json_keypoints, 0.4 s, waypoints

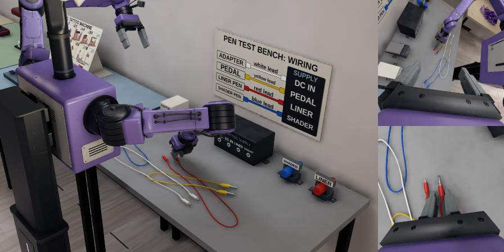R 447 -65 34, 9 50 -86, 98 -20 -1, 21. L 470 208 406, -11 -66 -74, -97 -11 24, 94. Base. Camera -538 -1234 1023, 58 65 -49, 75 -67 0
{"right": {"points": [435.9, -124.5, 137.4, 426.9, -60.7, 34.0, 467.4, -68.9, 33.7]}, "left": {"points": [483.2, 287.2, 494.9, 415.0, 201.7, 419.4, 525.1, 213.8, 392.3]}, "base": [0.0, 0.0, 0.000]}

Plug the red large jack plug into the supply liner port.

{"right": {"points": [437.6, -115.8, 120.9, 429.1, -51.9, 17.6, 469.5, -60.1, 17.5]}, "left": {"points": [482.8, 286.9, 495.0, 414.7, 201.4, 419.6, 524.8, 213.5, 392.6]}, "base": [0.1, 0.0, 0.000]}
